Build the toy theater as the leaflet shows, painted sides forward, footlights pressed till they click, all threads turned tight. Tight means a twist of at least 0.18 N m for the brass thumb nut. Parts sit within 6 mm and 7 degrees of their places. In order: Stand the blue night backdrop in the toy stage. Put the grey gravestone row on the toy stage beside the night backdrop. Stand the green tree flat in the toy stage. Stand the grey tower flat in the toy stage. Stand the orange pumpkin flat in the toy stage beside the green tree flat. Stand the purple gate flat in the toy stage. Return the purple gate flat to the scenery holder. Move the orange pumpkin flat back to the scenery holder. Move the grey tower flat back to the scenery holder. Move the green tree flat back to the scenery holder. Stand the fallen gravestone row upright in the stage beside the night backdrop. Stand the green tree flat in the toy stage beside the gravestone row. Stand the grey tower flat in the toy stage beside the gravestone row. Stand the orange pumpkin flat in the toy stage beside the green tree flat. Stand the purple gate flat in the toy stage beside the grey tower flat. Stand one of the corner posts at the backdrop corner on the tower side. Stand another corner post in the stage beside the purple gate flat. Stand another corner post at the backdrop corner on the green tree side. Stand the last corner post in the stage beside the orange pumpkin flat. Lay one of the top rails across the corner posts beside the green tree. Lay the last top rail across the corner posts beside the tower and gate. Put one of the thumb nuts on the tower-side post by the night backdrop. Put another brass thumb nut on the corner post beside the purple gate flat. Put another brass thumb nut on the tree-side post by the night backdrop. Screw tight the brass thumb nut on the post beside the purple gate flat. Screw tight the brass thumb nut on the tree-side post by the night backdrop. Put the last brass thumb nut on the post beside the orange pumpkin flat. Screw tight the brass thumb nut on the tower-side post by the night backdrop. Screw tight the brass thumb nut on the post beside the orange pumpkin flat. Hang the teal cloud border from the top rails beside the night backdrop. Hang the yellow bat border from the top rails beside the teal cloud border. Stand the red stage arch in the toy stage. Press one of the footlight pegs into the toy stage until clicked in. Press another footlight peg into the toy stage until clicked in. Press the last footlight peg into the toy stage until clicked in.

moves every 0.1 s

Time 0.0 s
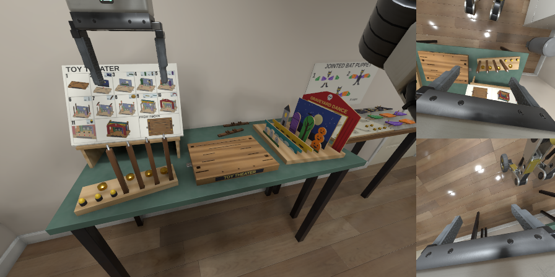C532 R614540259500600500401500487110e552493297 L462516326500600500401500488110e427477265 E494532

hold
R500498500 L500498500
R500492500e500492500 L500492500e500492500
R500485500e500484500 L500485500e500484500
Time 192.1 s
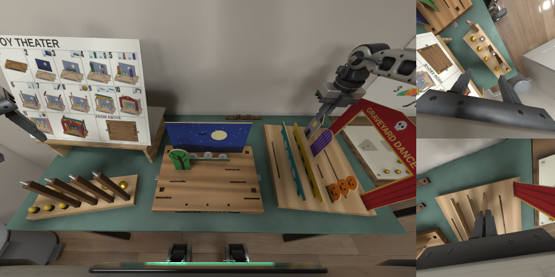C552 R602600353500600500600500492003e610528283 L405564292500600500430500429060e369528233 E500552

R499482500
R498472499500499500500
R494468497500497500500
R482469491500490500500
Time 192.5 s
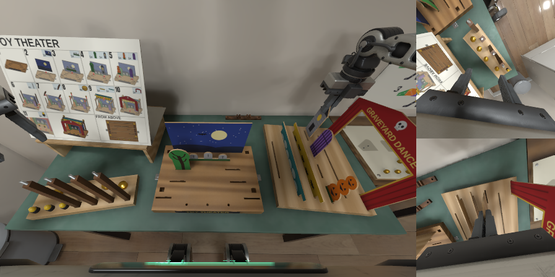C552 R601590353500600500600500494003e611524282 L405564292500600500430500429060e369528233 E500552

R469473484500482500500
R459479480500477500500e505487492
R455486478499474500500
R453491476499473501500
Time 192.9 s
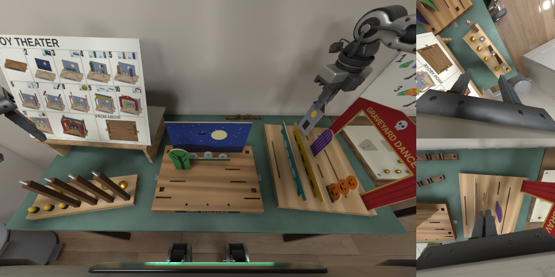C552 R585580345501600500597499526003e613519278 L405563292500600500430500429060e369528233 E500552

R452494476499472501500
R452497476499472501500
R451499477500472500500
R452501476500473500500
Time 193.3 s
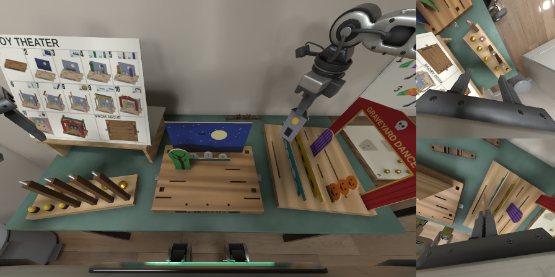C552 R564578334501600500578499563003e612518280 L405563292500600500430500429060e369528233 E500552

R452503476500473501500e488496513
R452504476499473501500
R452506476499473500500
R453508477500473500500
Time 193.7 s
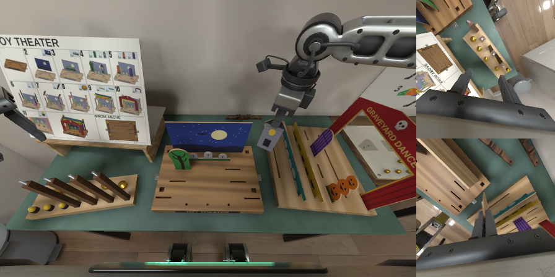C552 R544580324501600500546500589003e605517287 L405563292500600500430500429060e369528233 E500552

R454510477500473501500
R456513478500474501500
R460517480500477500500
R471517486500484500500e478503515
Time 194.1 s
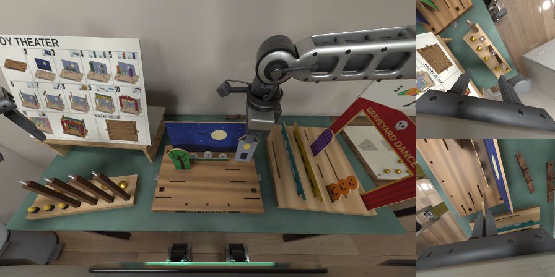C552 R525586314500600500509500600003e594519296 L405563292500600500430500429060e369528233 E500552

R483515491499490500500e486503509
R492510497500495501500
R497506499
R500503500
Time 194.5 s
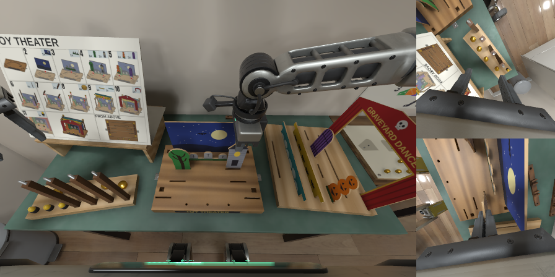C552 R520590312500600500500500600003e589520299 L405563292500600500430500429060e369528233 E500552

hold
hold
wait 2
R500501500
R500503500
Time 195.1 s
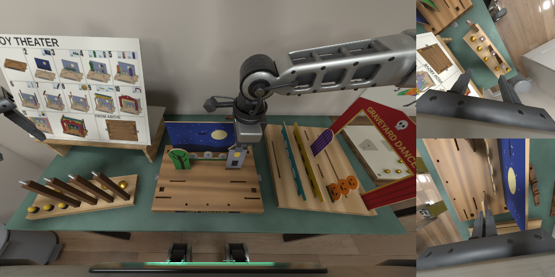C552 R520591312500600500500500600003e590520299 L405563292500600500430500429060e369528233 E500552

R500505500
R500506500
R500506500
R500505500
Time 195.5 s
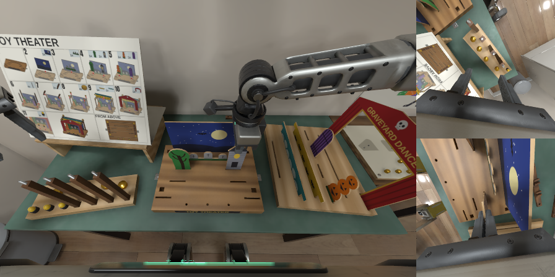C552 R520593312500600500500500600003e589522299 L405563292500600500430500429060e369528233 E500552

R500505500
R500506500
R500506500
R500506500
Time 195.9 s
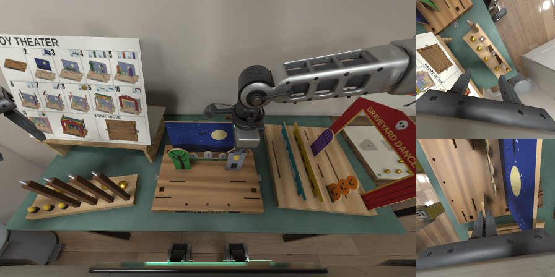C552 R520596312500600500500500600003e589523299 L405563292500600500430500429060e369528233 E500552

R500506500
R501504500
R501502500
hold
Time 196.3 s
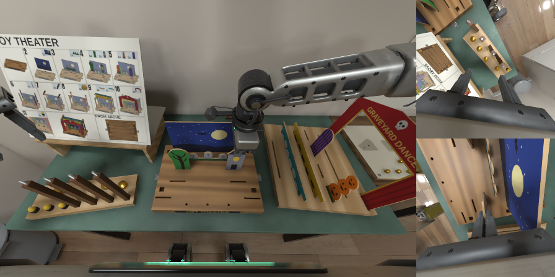C552 R520598312500600500500500600003e589524299 L405563292500600500430500429060e369528233 E500552

R500500500
hold
R500500500500500499521
hold
hold
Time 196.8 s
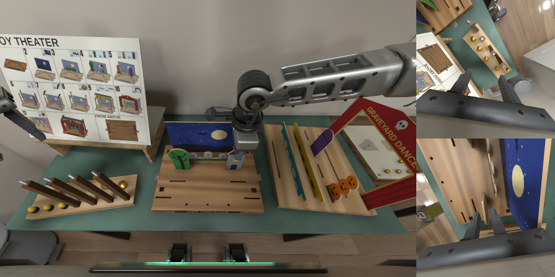C552 R520598312500600500500500600024e589524299 L405563292500600500430500429060e369528233 E500552

hold
R500495500
R500485500
R506474499500504500500
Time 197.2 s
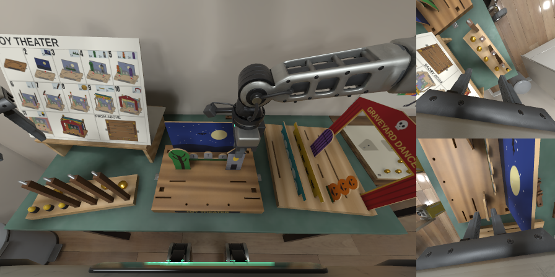C552 R520593312500600500501500600024e589523299 L405563292500600500430500429060e369528233 E500552

R517466495500511501500
R530466492500519500506
R542473488500526500500
R549481486499530500500e542492462
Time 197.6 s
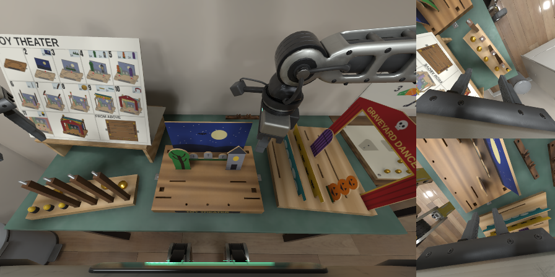C552 R535581308500600501532500595030e602517290 L405563292500600500430500429060e369528233 E500552

R552489485499532500500e542496456
R554495485499533499500
R554499485500533499500
R554503485500533500500
